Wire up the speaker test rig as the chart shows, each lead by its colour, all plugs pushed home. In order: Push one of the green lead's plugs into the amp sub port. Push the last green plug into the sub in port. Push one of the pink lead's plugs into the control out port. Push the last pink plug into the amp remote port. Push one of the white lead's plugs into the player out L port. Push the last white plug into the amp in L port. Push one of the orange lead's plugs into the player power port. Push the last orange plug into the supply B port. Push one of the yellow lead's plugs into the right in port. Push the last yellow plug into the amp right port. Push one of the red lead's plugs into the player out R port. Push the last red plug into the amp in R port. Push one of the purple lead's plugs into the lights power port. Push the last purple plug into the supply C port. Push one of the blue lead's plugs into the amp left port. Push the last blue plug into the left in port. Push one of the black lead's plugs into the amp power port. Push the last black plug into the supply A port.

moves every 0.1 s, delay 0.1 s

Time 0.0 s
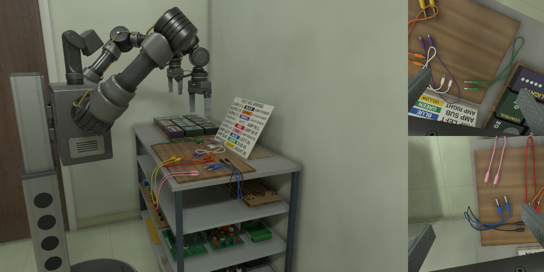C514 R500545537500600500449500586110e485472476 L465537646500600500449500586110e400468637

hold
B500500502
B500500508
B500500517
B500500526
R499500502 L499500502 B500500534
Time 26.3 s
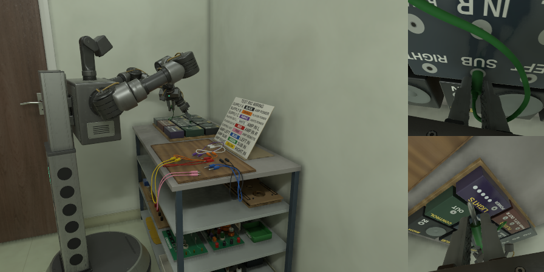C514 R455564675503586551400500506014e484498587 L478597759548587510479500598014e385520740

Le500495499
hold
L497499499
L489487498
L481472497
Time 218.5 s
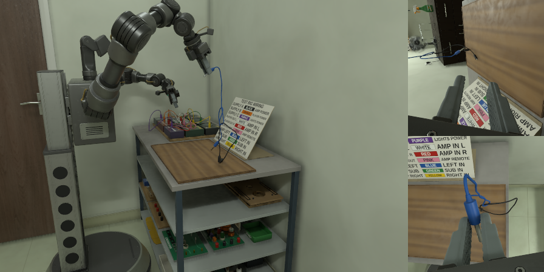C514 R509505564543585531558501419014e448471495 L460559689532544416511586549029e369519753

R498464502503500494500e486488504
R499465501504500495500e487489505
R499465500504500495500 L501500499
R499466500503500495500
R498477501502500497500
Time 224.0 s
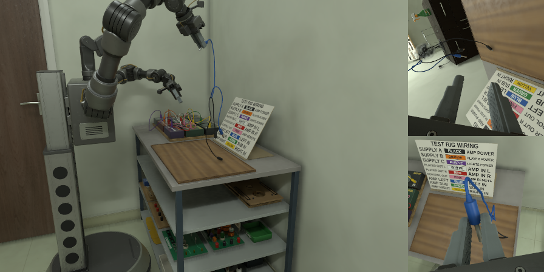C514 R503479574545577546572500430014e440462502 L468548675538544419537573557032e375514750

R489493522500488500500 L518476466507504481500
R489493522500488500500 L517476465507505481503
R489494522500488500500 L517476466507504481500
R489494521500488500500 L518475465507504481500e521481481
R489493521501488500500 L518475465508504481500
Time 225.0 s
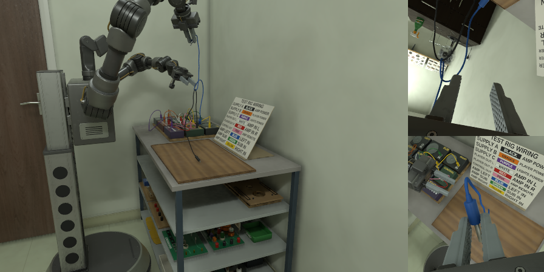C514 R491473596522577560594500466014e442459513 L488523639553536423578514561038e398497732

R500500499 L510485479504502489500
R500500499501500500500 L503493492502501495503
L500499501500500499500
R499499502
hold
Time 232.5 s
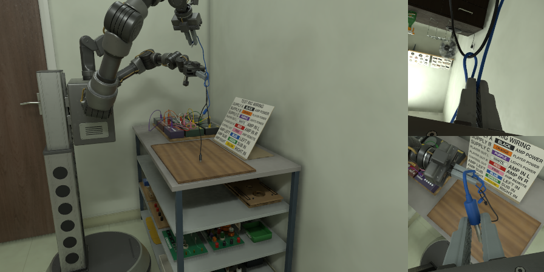C514 R494477577521576561594500467014e441463501 L507514612557530423580500560003e419492707

R502503479 L502483505
R502503479 L501483505499500499500
R502503479 L501483504499500499500
R502504479 L502484504499499499500
R502504479 L502484504e495492499
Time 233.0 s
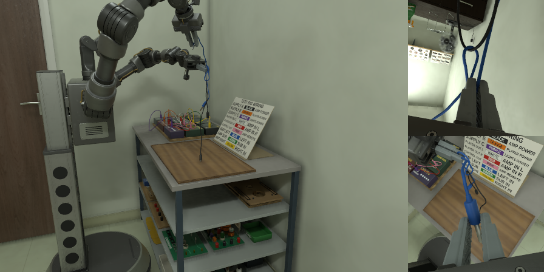C514 R495479566521576561594500467014e438465495 L508505615558527423580500560003e417490708

R502504478 L501484505499500499500e495492499
R502504479e501505494 L501484504499500499500
R503504481e504506495 L501485504499499499500
R503503489 L501490503
L501496502499500500500
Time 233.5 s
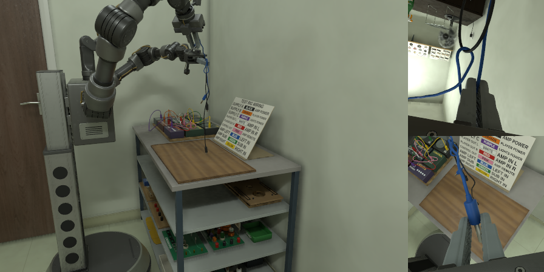C514 R497481556521576561594500467014e438467491 L509497617559525424579499561003e415487707

R500500500
hold
hold
hold
hold
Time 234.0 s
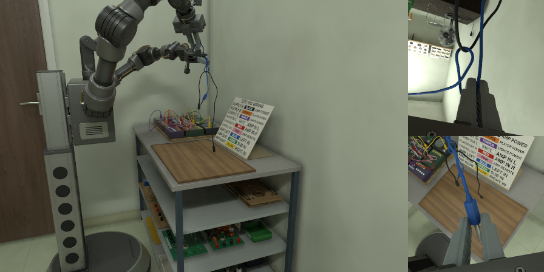C514 R497481555521577561594500466014e438467491 L509497617559525423579500561003e415487707

hold
hold
hold
R499500500
hold
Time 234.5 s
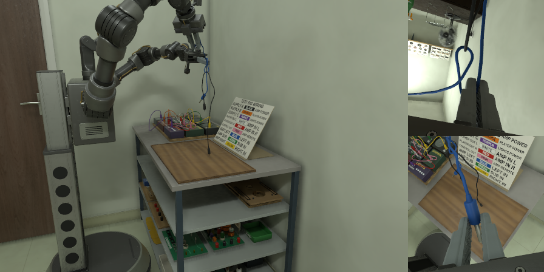C514 R497481555521577561594500466014e438467491 L509497617559525423579500561003e415487707

hold
hold
hold
hold
hold
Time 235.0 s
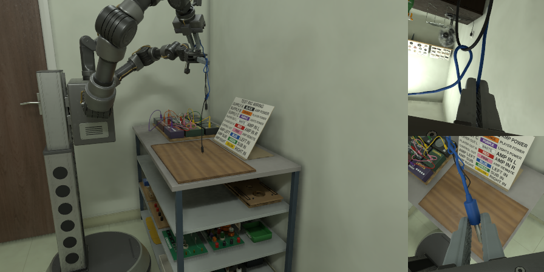C514 R497481555521577561594500466014e438467491 L509497617559525423579500561003e415487707

hold
hold
hold
hold
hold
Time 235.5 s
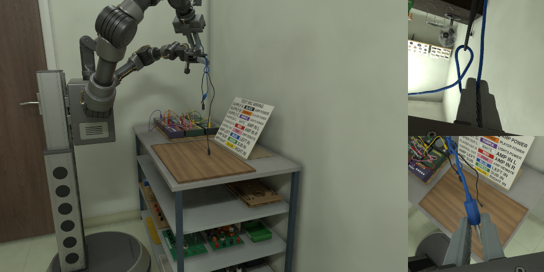C514 R497481555521577561594500466014e438467491 L509497617559525423579500561003e415487707

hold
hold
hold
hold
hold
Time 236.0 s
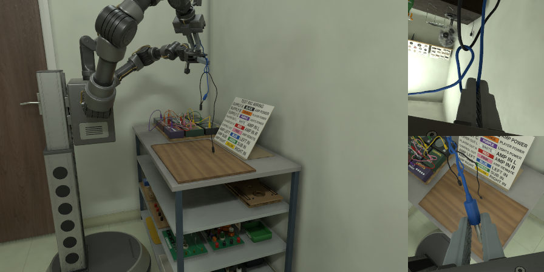C514 R497481555521577561594500466014e438467491 L509497617559525423579500561003e415487707

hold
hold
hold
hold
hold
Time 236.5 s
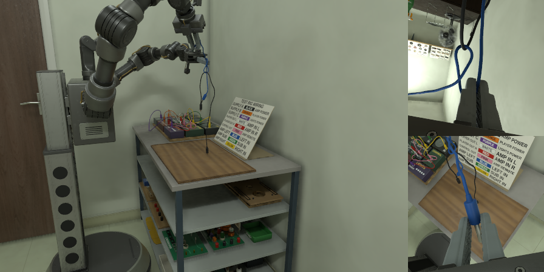C514 R497481555521577561594500466014e438467491 L509497617559525423579500561003e415487707

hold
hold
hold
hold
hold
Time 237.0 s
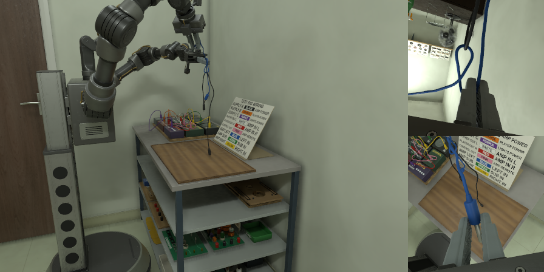C514 R497481555521577561594500466014e438467491 L509497617559525423579500561003e415487707

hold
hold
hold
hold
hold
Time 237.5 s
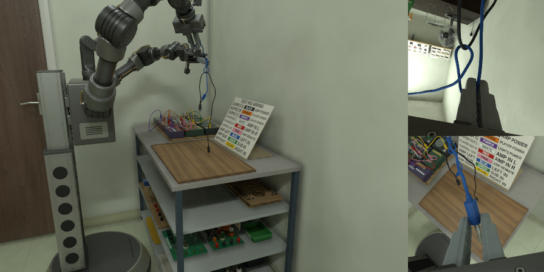C514 R497481555521577561594500466014e438467491 L509497617559525423579500561003e415487707

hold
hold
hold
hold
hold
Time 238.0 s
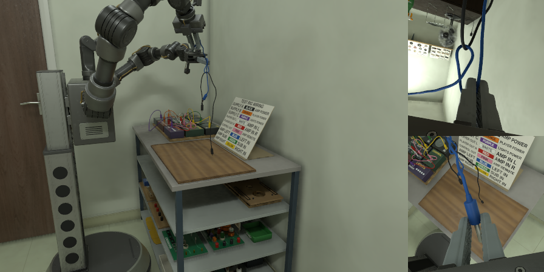C514 R497481555521577561594500466014e438467491 L509497617559525423579500561003e415487707

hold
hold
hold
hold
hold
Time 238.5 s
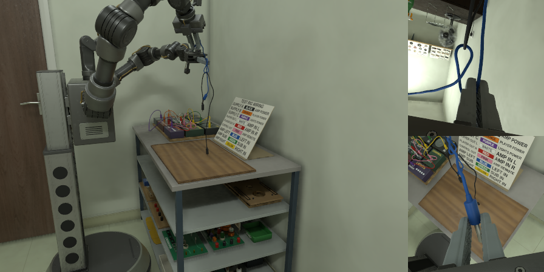C514 R497481555521577561594500466014e438467491 L509497617559525423579500561003e415487707

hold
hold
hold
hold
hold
